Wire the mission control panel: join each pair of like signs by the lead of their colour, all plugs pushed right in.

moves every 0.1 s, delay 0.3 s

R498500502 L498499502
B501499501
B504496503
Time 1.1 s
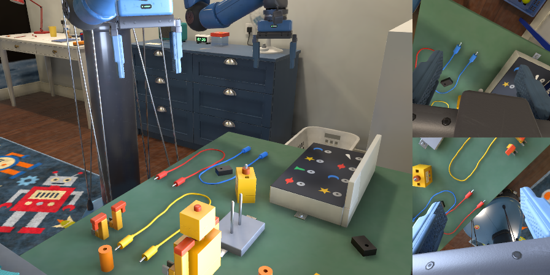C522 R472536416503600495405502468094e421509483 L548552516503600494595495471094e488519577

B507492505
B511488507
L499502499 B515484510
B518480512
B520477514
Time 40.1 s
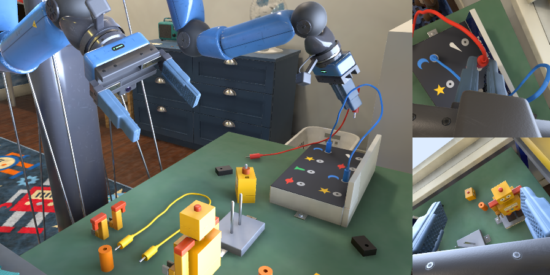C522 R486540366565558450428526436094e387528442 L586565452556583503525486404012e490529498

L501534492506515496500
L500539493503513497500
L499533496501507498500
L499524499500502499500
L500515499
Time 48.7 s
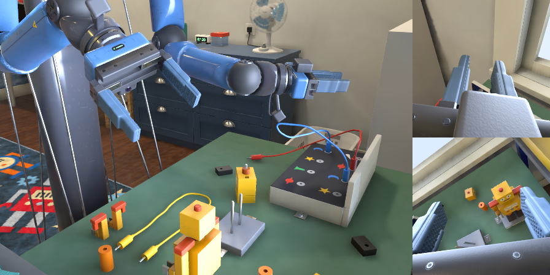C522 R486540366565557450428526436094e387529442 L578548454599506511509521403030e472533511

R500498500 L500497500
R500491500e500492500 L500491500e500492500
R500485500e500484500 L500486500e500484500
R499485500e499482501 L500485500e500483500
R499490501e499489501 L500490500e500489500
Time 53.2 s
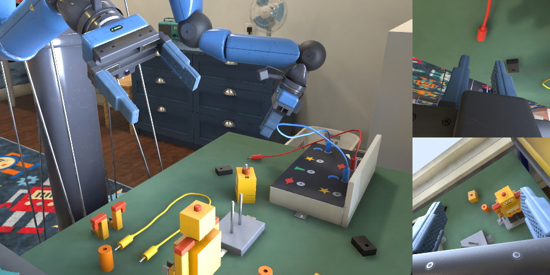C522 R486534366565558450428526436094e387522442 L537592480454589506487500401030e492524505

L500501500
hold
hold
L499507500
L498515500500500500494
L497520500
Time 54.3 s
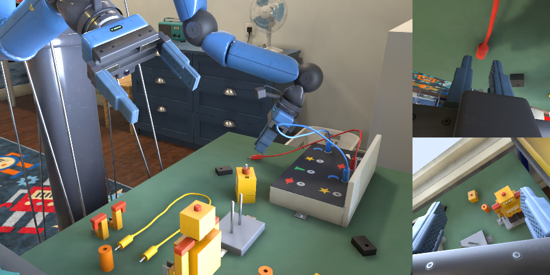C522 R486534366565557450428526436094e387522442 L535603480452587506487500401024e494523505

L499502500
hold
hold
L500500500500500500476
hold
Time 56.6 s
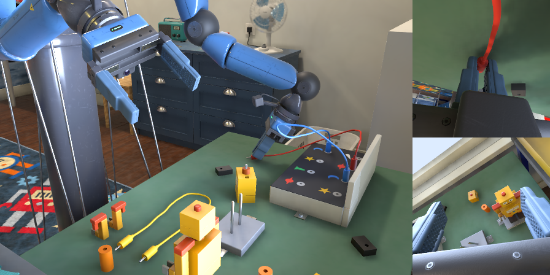C522 R486534366565558450428526436094e387522442 L534605480452588506487500401012e493523505

L496470490505498484500
L497474489504497483500
L497476487503497483500
L497476485503496483500
L497477484502495483500
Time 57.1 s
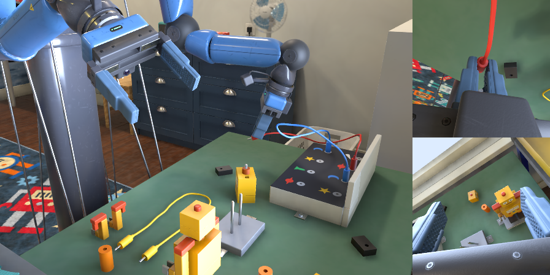C522 R486534366565557450428526436094e387523442 L532588475474596511491509401012e477526510

L497477482502494483500
L497477480501493483500
L498478477500493484500
L498480475500493484500
L499481472500493484500
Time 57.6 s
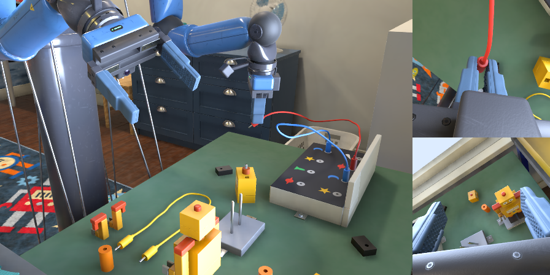C522 R486534366565557450428526436094e387522442 L531575466506599515505515401012e470527513

L501483469500493484500
L503486466501492484500
L504489464501492484500
L508493462502493484500
L512497461502494483500
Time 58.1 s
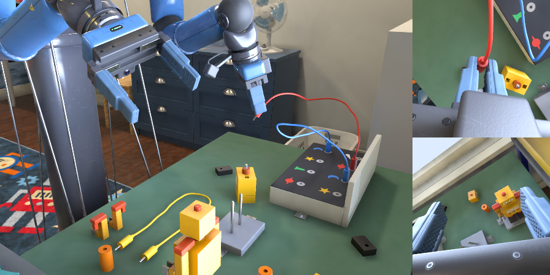C522 R486534366565557450428526436094e387523442 L531564451534592519523511403012e473527507

L518505463503496483500
L524514467503498484500
L529526478503502485500
L530536490502505488500
L525542499499506493500
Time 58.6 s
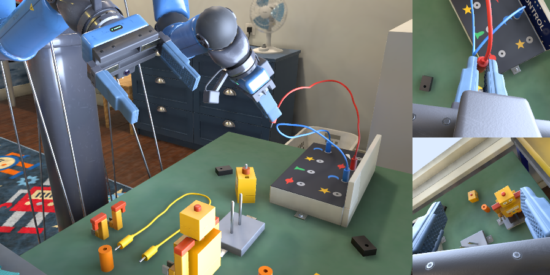C522 R486534366565558450428526436094e387522442 L538564430559576529537506407012e478522487

L518544503497507498500
L510537504497505500500
R500500500 L504527503
L501517502
L500510501
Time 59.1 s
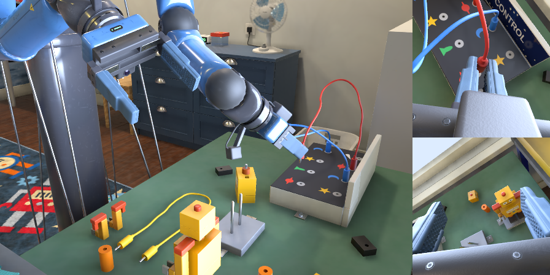C522 R486534366565558450428526436094e387522442 L551584426572565524530501405012e481521483

hold
hold
L500500501
hold
L500500500
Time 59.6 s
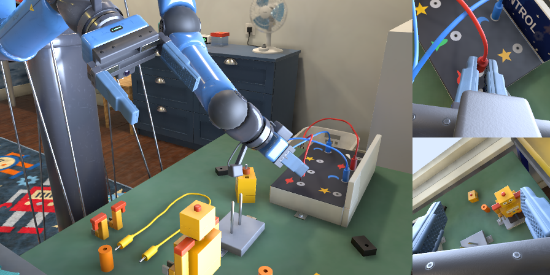C522 R486534366565558450428526436094e387523442 L551591426572566522529501404012e482520482

hold
hold
hold
hold
hold
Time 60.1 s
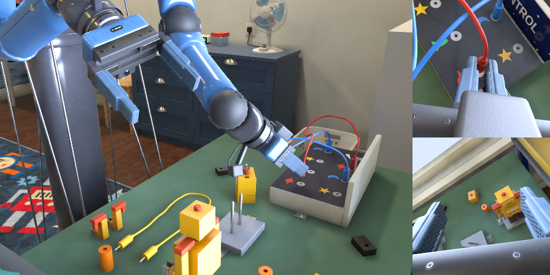C522 R486534366565557450428526436094e387523442 L551591427572566522529501404012e482520482

L500501500499500498500
L500502499499501496500
L499504500
L499505500
L500506500
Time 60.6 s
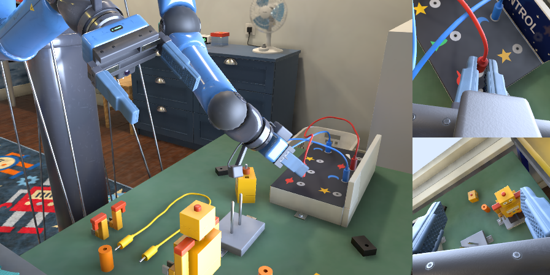C522 R486534366565558450428526436094e387523442 L551591426574564521529499404012e482520482

L500506500
L500506500
L500506500
L500507500
L500508500
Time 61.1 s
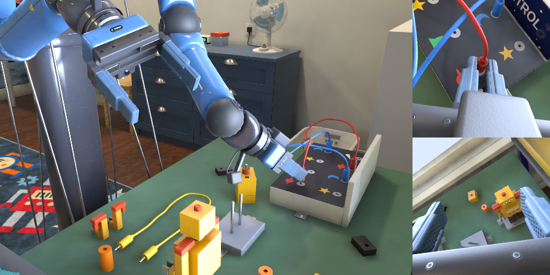C522 R486534366565557450428526436094e387522442 L551594427574563521528499404012e482519480

L500510500
L500510500
L500508500
hold
hold
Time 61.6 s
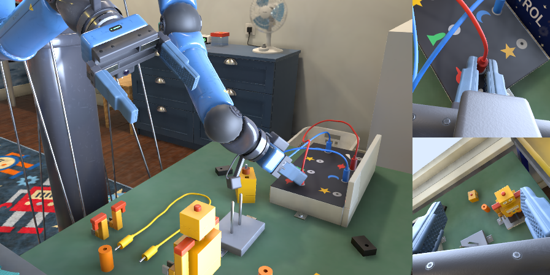C522 R486534366565557450428526436094e387522442 L551596427575562522529499404012e483518477

R502497498502500503500 L501505500499500501518
R502494498504500506500 L500502501
R502492499506500507500 L500501500500500501500
R501491500507500508500 L500500500
R499492500505500506500 L496494499
R499494501503500504500 L490486498
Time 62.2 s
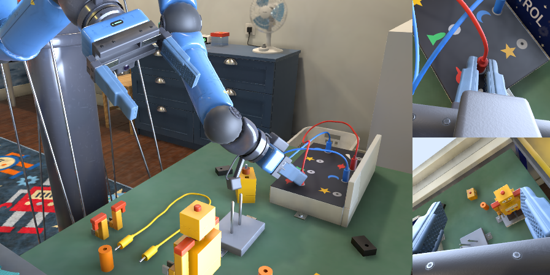C522 R486532366561563452426525437094e392524438 L551596427575562522529499404012e483518477

L481476494498500501500
L475469491495500503500
L476473490491499507500
L479482490488498511500
L481488490486497513500
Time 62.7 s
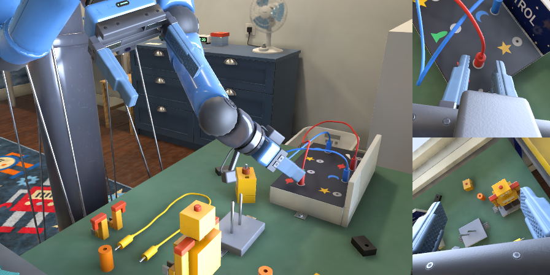C522 R486529366556571457424523439094e397526434 L545589424574564520529497404030e478521484

L482491490486497513500
L481492489486497513500
L479493487487497513500
L478495487487497513500
L478496487487497513500
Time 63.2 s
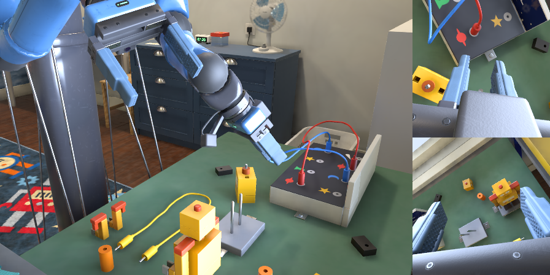C522 R486529366556571457424523439094e397526434 L534580418558582505535481408030e476524492

L479497487487496513500
L479498487488496514500
L478498487488497515500
L478498486488497515500
L478498486488496514500
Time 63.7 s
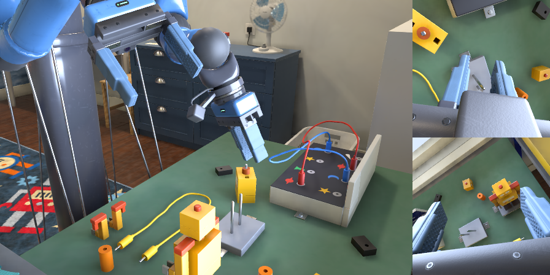C522 R486529366556571457424523439094e397526434 L521577411536592486547469418030e475525496

L477499486489496515500
L477499487489497515500
L478499487489497515500
L478500487490496516500
L477501486490496516500
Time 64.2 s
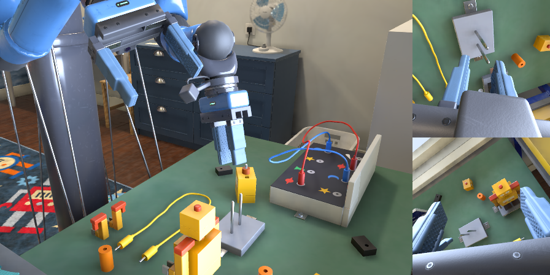C522 R486529366556571457424523439094e397526434 L510577404513594468561467428030e475525498

L477501487490497516500
L478501487490497516500
L479502487490497516500
L478503488491498517500
L478503488491498517500
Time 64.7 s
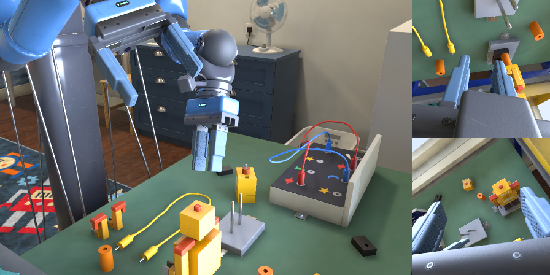C522 R486529366556571457424523439094e397526434 L496577396487585449576475439030e475526500

L479503488491498517500
L479505488492498517500
L478507487492498516500
L479510488494499511500
L483511490497500506500
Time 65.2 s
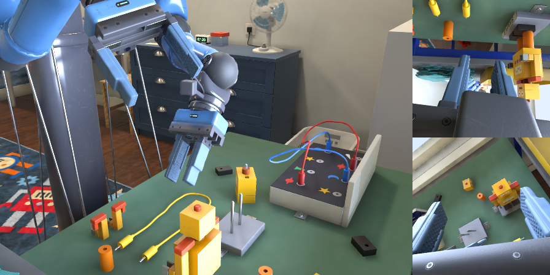C522 R486529366556571457424523439094e397526434 L484579389465566434584491446030e475526500

L489509493
L494507496
hold
hold
L500500500
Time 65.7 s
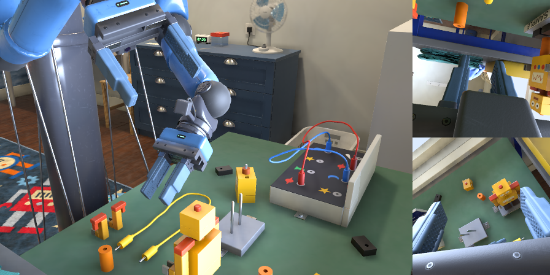C522 R486529366556571457424523439094e397526434 L476584383457556429585500448030e476525496

hold
hold
R500505500e501505500 L500505500e500505501
R500513500e501513500 L500513501e500513501
R500520500e500519500 L500520501e500519500
R500522500e499520501 L500522500e500520499
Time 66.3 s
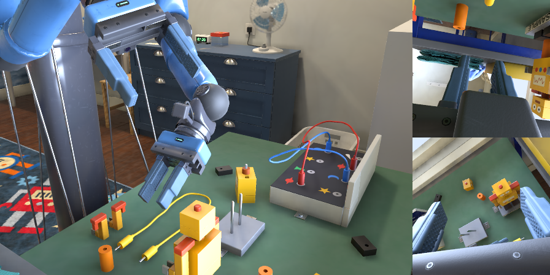C522 R486530366556571457424523439094e397526434 L475585383457556429585500448030e476525495

R500521500e500520500 L500521499e500520499
R500516500e502520499 L500516500e500520501
R500508500e502512499 L500508500e499512502
L500501500
hold
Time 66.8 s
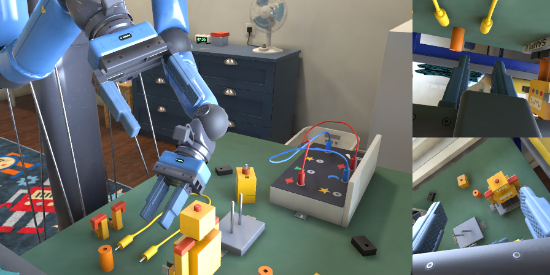C522 R486541366556571457424523439094e397537434 L475597383457556429585500448030e476536495

hold
hold
L499506498
L497513496500500501494
L496517495
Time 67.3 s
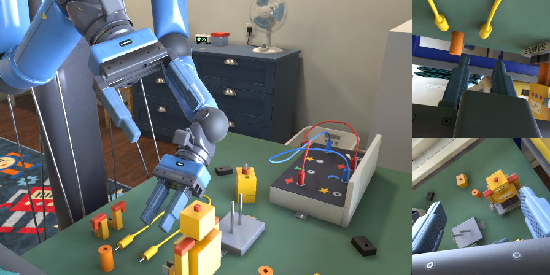C522 R486541366556571457424523439094e397538434 L475597383457556429585500448030e476537495

L497519495500499500500
L497517496
L498512496
L499507498
L499504499
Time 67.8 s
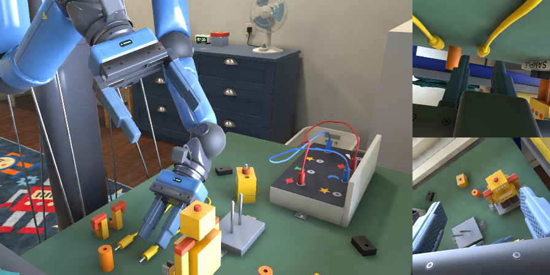C522 R486542366556571457424523439094e397538434 L474606380457555429586500448024e477535489

hold
hold
L500500500500500500476
hold
hold
hold
